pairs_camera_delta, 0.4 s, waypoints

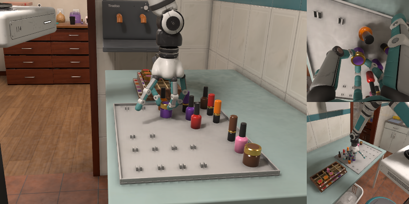R 41 4 1037, -3 95 32, 85 19 -49, 33, tips 0 -24 146, 106 -35 135, 14 21 146, -14 19 146, -107 -35 134. Base. Camera 394, 3 -94 -33

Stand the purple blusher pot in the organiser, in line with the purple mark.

position x=+0 y=-56 z=-13 grip=-15 thumb thumb_x=+0 thumb_y=+8 thumb_z=-3 index index_x=-10 index_y=+3 index_z=+7 middle middle_x=-4 middle_y=-6 middle_z=-3 ring ring_x=+3 ring_y=-5 ring_z=-3 little little_x=+9 little_y=+3 little_z=+7 | base forward=+0 left=+0 turn_left=+0.0
